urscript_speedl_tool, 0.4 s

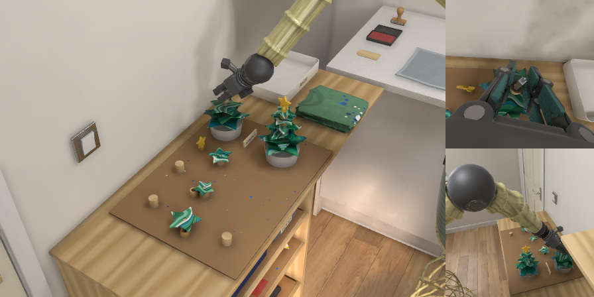R -27 985 1425, -45 72 53, 75 -1 66, 22. Camera 1151, -2 65 76, 100 3 0

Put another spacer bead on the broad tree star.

speedl(in_tool([-0.018, -0.001, 0.019, 0.01, 0.01, 0.00]), a=5)
rq_move(172)
